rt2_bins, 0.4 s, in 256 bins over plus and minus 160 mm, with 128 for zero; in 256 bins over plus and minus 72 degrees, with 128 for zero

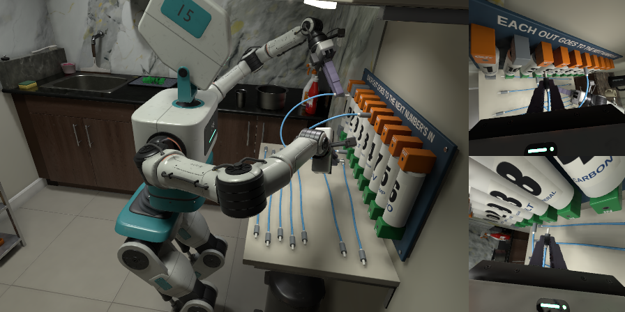R 552 21 117, 43 71 -56, 0 -62 -79, 13. L 553 165 305, 42 -54 -73, -1 -81 59, 13. Base. Camera 326 -859 582, -10 87 -48, 99 14 4

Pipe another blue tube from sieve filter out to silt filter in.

0 142 130 130 128 128 128 255 142 127 130 128 128 128 255 128 128 128
